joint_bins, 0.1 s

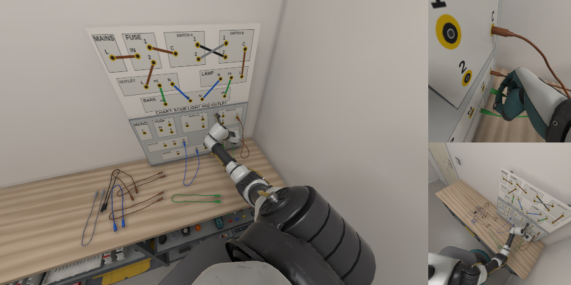R joints 23 29 68 -18 -83 120, 478 -597 146, 41 -23 -88, -49 -87 0, 0, tips 18 36 106, 18 56 108, 7 45 63, -10 43 56, -22 42 50. Torso joints 462. Base. Head -43 43. Camera 52 -62 750, 53 -50 -68, -68 -73 0

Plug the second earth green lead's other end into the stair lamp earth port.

128 128 128 128 128 128 0 128 128 128 128 128 128 128 128 128 128 128 128 128 128 128 128 128 128 128 128 128
